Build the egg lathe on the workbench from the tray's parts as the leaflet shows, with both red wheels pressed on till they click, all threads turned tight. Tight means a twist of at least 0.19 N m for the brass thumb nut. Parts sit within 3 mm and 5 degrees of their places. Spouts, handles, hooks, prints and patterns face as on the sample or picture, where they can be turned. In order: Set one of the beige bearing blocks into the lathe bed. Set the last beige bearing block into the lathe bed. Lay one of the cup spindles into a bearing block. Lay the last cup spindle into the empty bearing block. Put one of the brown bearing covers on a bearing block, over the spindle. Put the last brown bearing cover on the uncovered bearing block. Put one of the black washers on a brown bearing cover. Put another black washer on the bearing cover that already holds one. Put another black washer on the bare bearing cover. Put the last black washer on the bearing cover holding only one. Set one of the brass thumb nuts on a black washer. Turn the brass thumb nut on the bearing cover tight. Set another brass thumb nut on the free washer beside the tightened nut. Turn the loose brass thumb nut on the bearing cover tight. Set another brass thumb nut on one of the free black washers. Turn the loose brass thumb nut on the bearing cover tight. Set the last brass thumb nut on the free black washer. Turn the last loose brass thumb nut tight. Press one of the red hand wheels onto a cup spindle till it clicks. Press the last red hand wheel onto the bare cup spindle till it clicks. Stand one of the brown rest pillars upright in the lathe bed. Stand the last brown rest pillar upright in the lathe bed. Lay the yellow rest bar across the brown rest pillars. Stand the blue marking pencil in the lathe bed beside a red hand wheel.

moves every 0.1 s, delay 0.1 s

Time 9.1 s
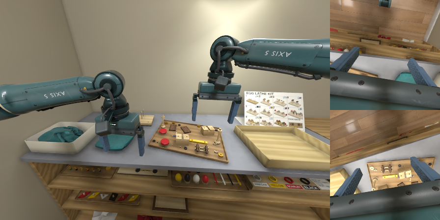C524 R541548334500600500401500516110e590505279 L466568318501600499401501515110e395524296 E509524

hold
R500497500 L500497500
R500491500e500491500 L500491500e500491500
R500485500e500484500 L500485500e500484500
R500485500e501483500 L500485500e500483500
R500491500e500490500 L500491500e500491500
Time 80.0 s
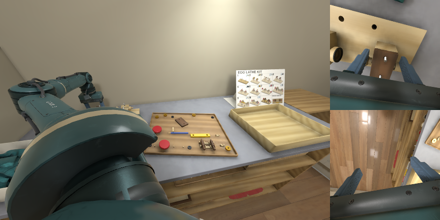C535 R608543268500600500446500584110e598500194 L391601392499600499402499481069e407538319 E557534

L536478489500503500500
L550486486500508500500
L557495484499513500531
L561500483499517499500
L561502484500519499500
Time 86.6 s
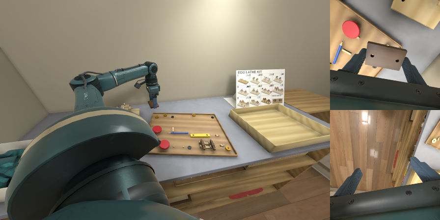C535 R608543268500600500446500584110e598500194 L476591398500600499467501594079e429541343 E557534

L438491511500507500500e480497484
L438493511500507500500
L438495511500507501500
L440498510500506501500
L447505509
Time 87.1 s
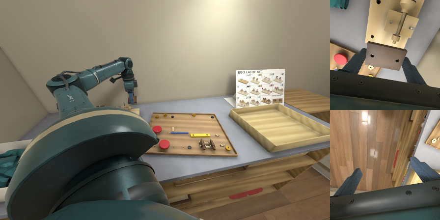C535 R608543268500600500446500584110e598500194 L443587404500600499479501598079e419538334 E557534

L458513507
L477520504
L492521501
L500514500
L501505500
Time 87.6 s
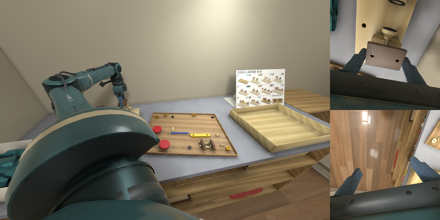C535 R608543268500600500446500584110e598500194 L429595406500600499481501598079e417538332 E557534

hold
hold
L500501500499501501500
L500503500496501502500
L501504500496500503500
L501505500
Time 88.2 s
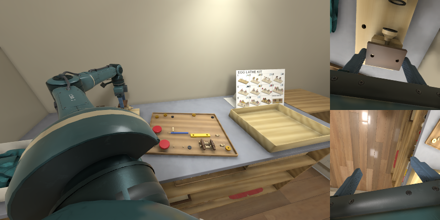C534 R608543268500600500446500584110e598500195 L429596406498600495481504598079e419538334 E557534

L500505500499500500500
L500506501
L501506501500500500500
L501505501
L500505501
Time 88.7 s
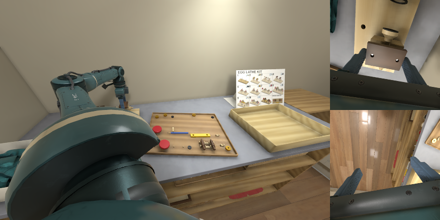C535 R608543268500600500446500584110e598500195 L429599406497600494481505598079e420539335 E557534

L500506501
L500506501501500499500
L500505501502500498500
L500505500504500498500
L500505500504500498500
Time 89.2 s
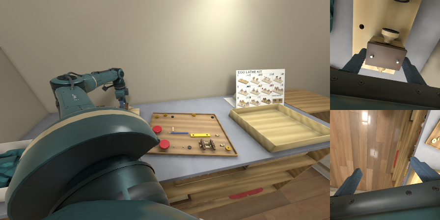C534 R608543268500600500446500584110e598500195 L429602406499600496481504598079e420539335 E557534

L500504500503500498500
hold
L500501500
hold
hold
L500500500500500500518
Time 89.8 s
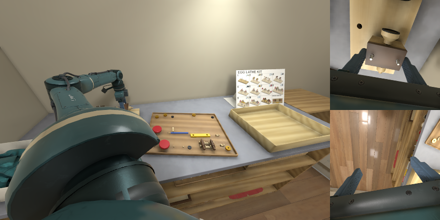C534 R608543268500600500446500584110e598500195 L429603406501600499481501598079e418538333 E557534

L500499500
hold
hold
hold
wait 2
L500489500
